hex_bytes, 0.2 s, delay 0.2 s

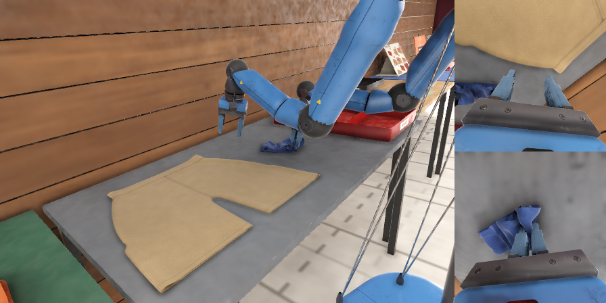R 245 433 1159, -17 98 10, 85 20 -49, 12. L -15 324 1052, -18 97 17, -95 -21 22, 60. Base. Camera 458, -3 36 93, 100 8 0

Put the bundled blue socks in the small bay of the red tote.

8077D5762813805801EE38008008008008008005C7800800800
